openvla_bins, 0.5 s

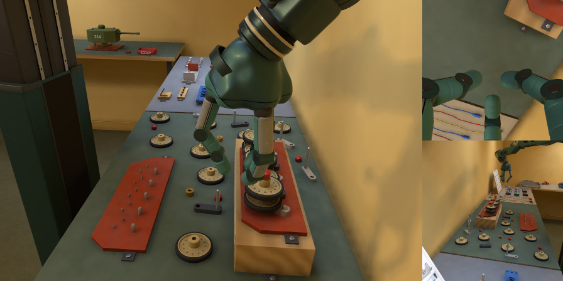R 41 33 429, -2 89 46, 98 10 -15, 23, tips 0 -22 152, 16 10 152, -16 10 152. Base. Camera 500, 2 -89 -46

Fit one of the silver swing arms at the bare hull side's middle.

139 130 133 130 119 120 25 128 134 128 128 129 129 128 129 129 128 128 128
